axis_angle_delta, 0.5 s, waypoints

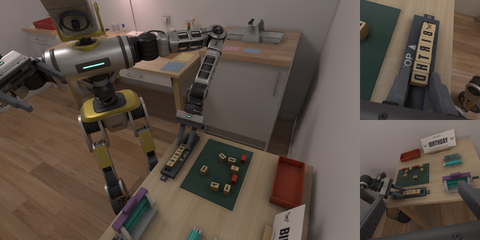R 330 -123 361, 53 71 -46, 74 -66 -15, 110. L 368 222 34, 43 -55 -71, -79 -62 0, 31. Base. Camera 885 39 605, -73 25 -64, 39 92 -8

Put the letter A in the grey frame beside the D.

right position: 0.0 -0.1 0.0
left position: 1.0 0.1 2.9; rotation: 0.01 0.08 1.00 6.5
base: 0.0 0.0 0.0
